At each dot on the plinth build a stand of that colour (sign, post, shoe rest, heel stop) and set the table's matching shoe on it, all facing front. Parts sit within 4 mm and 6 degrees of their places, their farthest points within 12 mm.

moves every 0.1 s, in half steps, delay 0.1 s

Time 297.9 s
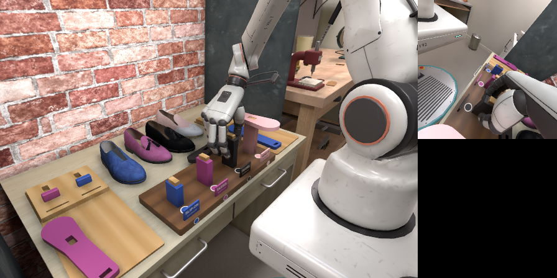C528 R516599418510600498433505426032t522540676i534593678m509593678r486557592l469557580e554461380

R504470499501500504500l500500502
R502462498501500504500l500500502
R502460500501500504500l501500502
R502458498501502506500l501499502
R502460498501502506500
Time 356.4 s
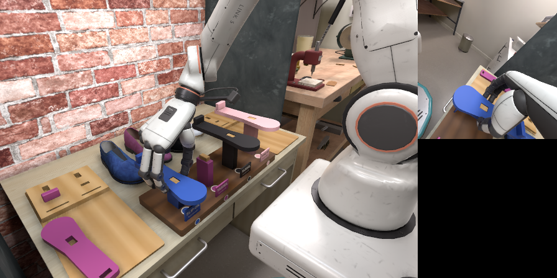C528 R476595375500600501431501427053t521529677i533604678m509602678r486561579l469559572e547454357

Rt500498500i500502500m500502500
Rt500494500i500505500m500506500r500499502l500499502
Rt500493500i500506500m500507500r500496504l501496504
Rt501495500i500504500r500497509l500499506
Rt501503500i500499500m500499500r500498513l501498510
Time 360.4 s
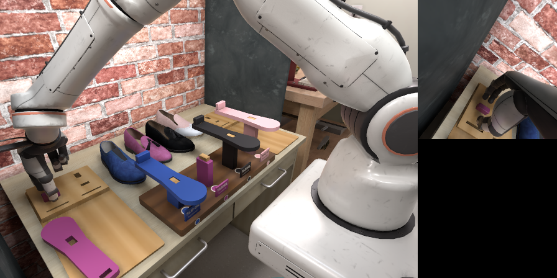C528 R390609381499600500430499571044t522533677i533599678m509599678r486557594l469555585e499485348

Rt499505500i500495500m500495500
Rt500505500i500495500m500495500
Rt500505500i500495500m500495500
Rt500505500i500495500m500495500
Rt500505500i500495500m500495500
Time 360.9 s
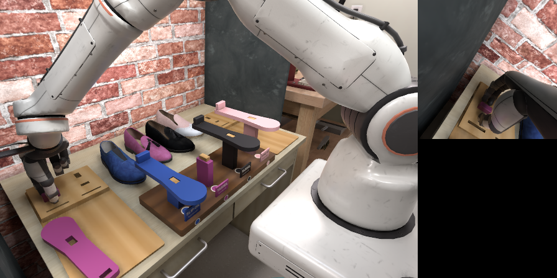C528 R390611381499600500430499571029t521541677i533591678m509591678r486557594l469555585e499485348

Rt500505500i500495500m500495500
Rt500505500i500495500m500495500
Rt500505500i500495500m500495500
Rt500505500i500495500m500495500
Rt500505500i500495500m500495500
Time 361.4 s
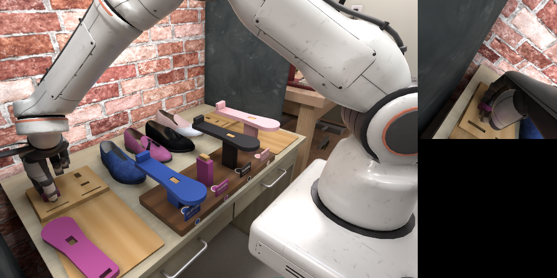C528 R390610381499600500430499571014t522548677i533583678m509583678r486557594l469555585e499485348

Rt500505498i500498499m500498499
Rt501516494i499493497m500493496r500500496l501501497
Rt502526490i498488495m499489494l501501496
Rt503528490i497486495m499487494r500500496
Rm499486494r500500496l501501496
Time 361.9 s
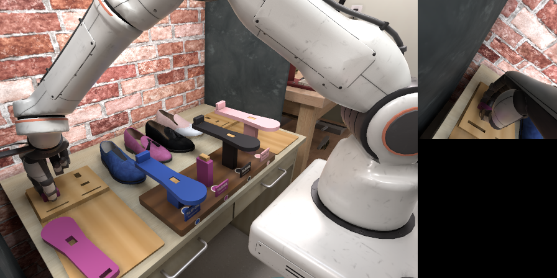C528 R390611381499600500430499571009t522551676i534582678m509582678r486557590l470556581e499485348

Rr500500496
Rr500501496l501501497
Rr500501496l500501497
hold
Rm499486493r500501496l500501497
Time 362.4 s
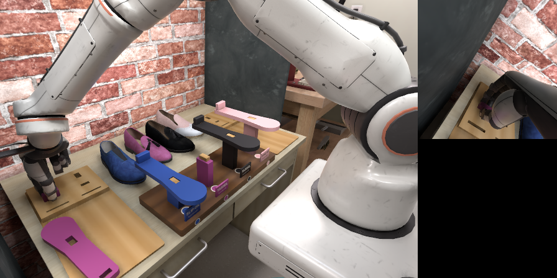C528 R390610381499600500430499571009t522552676i533582678m509582678r486558585l470558576e499485348

R504496499
Rt503526490r499501497l500501497
hold
Rr499502498
hold
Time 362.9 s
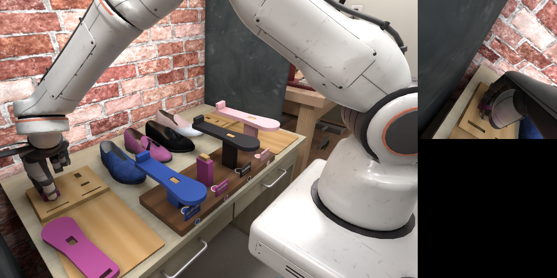C528 R390610381499600500430499571009t522552676i533582678m510582678r486560580l469559572e499485347

R502488500
R502474500
R510466492
R525472479500498500500
R544480458500496500500
R569484435500494500500
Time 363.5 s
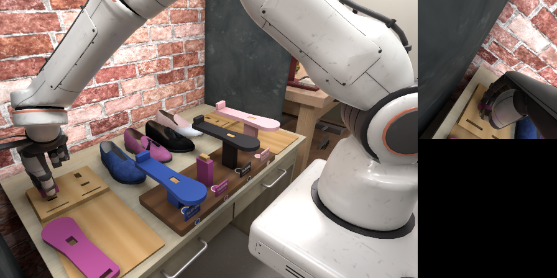C528 R393605377499600501429499571009t522552676i533582678m510582678r485560580l469559572e504478345

R587488418500494500500
R594492412498494498500
R597496408498492498500
R600496407498490498500
R599498411498490498500
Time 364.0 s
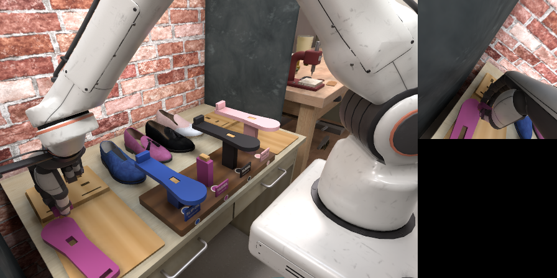C528 R416602354497600501425497566009t522552676i533582678m510582678r485560580l469559572e520464335

R601502411498492498500
R596506414499494496500
R589512419499496496500
R574514432
R555512452498498498500
